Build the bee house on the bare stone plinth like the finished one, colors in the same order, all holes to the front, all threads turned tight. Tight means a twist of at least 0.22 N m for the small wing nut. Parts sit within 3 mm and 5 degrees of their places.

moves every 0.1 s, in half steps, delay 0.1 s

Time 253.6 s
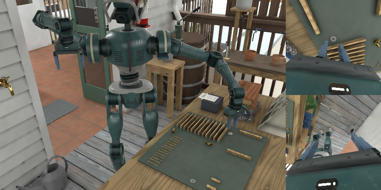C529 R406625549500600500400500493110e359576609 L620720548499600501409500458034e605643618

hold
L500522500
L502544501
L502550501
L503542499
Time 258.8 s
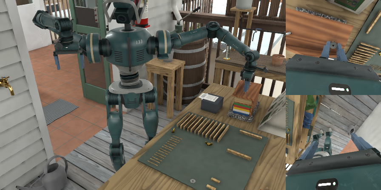C529 R406625549500600500400500493110e359576609 L653688600500600500448500415022e606607651

L501510498
L500510500
L500510500
L500510500
L500510500
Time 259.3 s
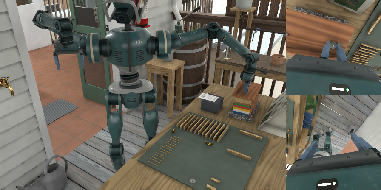C529 R406625549500600500400500493110e359576609 L653691599500600500448500415022e606608650

L500510500
L500510500
L500510500
hold
L500500500
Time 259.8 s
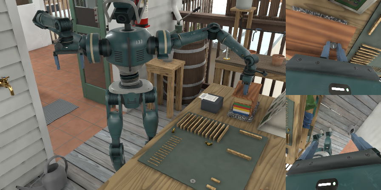C529 R406625549500600500400500493110e359576609 L653694599500600500448500415022e607609650

hold
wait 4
L500500500500500500512
hold
hold
hold
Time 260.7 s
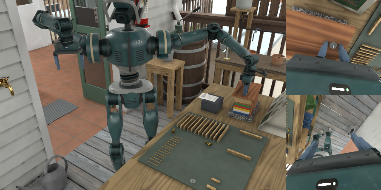C529 R406625549500600500400500493110e359576609 L653694599500600500448500415034e607609650

hold
L499484497
L497462497
L489444485
L478434469
L467440454
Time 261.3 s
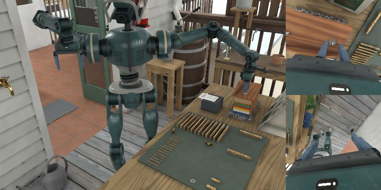C529 R406625549500600500400500493110e359576609 L652687598500600500448500415034e606606651

L463450448
L466464451
L473474461
L484486476
hold
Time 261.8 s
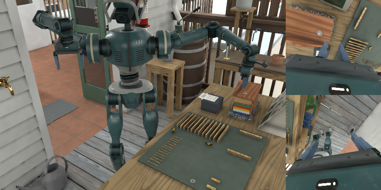C529 R406625549500600500400500493110e359576609 L644674586500600501448500415034e606606649

hold
L500500500
hold
B500500498
B502501488
B505502473
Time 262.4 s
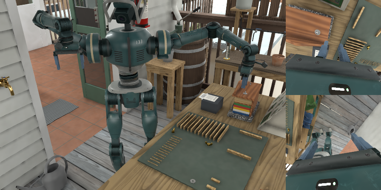C529 R406625549500600500400500493110e359576609 L643674584500600500448500415034e606606648

B508502456
B510502443
B512503435
B512504434
B511503436
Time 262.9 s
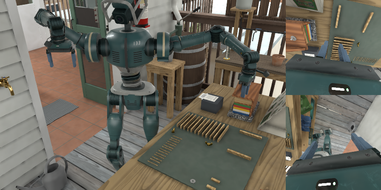C529 R392625557500600500401500510110e357576625 L632674552500600500434500425034e607606622

B510503443
B508502456
B505501471
hold
hold
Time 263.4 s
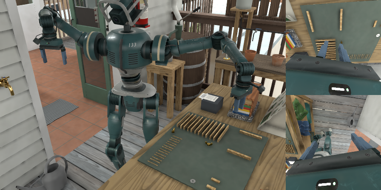C529 R379625569500600500404500529110e357576642 L613674519500600501421500439034e602606592

hold
hold
hold
hold
hold
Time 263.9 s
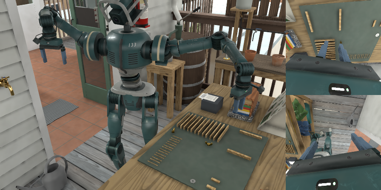C529 R379625570500600500404500529110e357576642 L613674519500600501421500439034e602606592

hold
R500508500e500508500 L500508500e500508500
R500522500e500522500 L500522500e500522500
R500536500e500536500 L500536500e500536500
R500546500e498544499 L500548500e500542500
R500552500e498546499 L500554500e501544498
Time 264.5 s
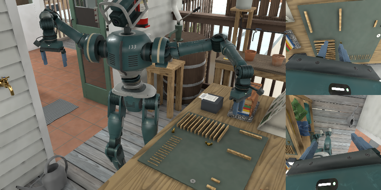C529 R379629570499600500404500529110e357580642 L613678519500600500421500439034e602611592

R500550500e498544499 L500550500e501544498
R500540500e500540500 L500540500e500540500
R500540500e500540500 L500540500e500540500
R500540500e500540500 L500538500e500540500
R500540500e500540500 L500540500e500540500
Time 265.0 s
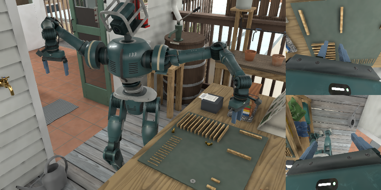C529 R379642570499600500404500529110e356592642 L613691519500600501421500439034e602622592

R500538500e500540500 L500538500e500540500
R500538500e500540500 L500538500e500540500
R500536500e502538501 L500536500e500540500
R498528499e504536500 L500526500e499538502
L500512500
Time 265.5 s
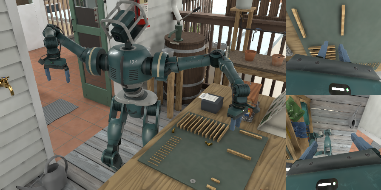C529 R379653570500600500404500529110e356602642 L613702519500600501421500439034e602633592

hold
hold
hold
hold
L478506480500502500500
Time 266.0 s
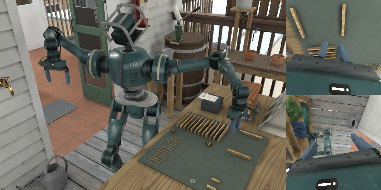C529 R379654570499600500404500529110e357605642 L613703519500600500421500439034e602636592

L455512457500504500500
L436518436500508500500
L426522428500508500500
L421522424500508500500
L424520423498508499500
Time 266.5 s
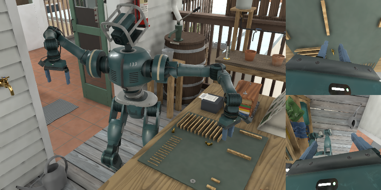C529 R379654570499600500404500529110e357605642 L599707505500600501418500443034e601648582

L422522422498508499500
L421522424500508500500
L420522423500508500500
L418520422498508499500
L420520423498508499500
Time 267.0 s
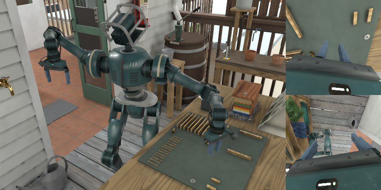C529 R379654570499600500404500529110e357605642 L577713484500600501414500450034e587671559

L420522423498510499500
L421522424498508499500
L425520425500508500500
L437516439500508500500
L456512455498506499500
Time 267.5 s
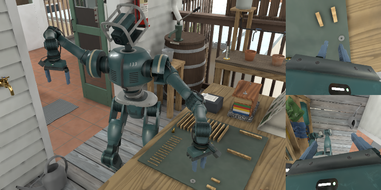C529 R379654570499600500404500529110e357605642 L556718464500600501410500457034e564673540

R502500501 L476508475
hold
hold
hold
hold
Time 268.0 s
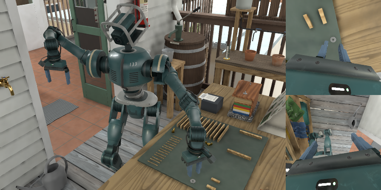C529 R379654570499600500404500529110e357605642 L552720460500600500409500458034e555670535

hold
L500502500
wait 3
L501524503
L501546503
L501552503
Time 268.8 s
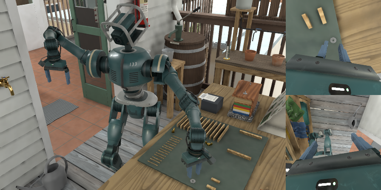C529 R379654570499600500404500529110e357605642 L552723460500600500409500458034e555671535

L500542500
L500530500
L500520500
L500510500
L500504500499500502485
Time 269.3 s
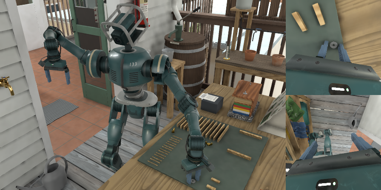C529 R379654570499600500404500529110e357605642 L552731461500600500409500458034e554674535

hold
hold
hold
L496504498500500500500
hold
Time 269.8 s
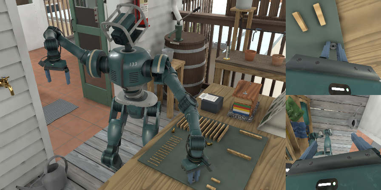C529 R379654570500600500404500529110e357605642 L552731461500600500409500458022e554675536

L498504499
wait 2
L498480499
L504458502
L529446514
L557448530
